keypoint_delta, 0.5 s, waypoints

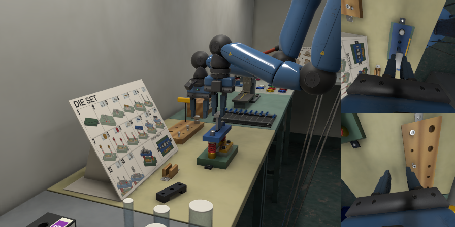R 118 348 1361, 0 100 0, -92 0 40, 42. L 166 281 1131, 0 100 0, 92 0 -40, 17. Base. Camera 450, 0 25 97, 100 0 0

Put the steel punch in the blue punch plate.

R500499500500500499500500498 L499508500484500508515500494 B500500500
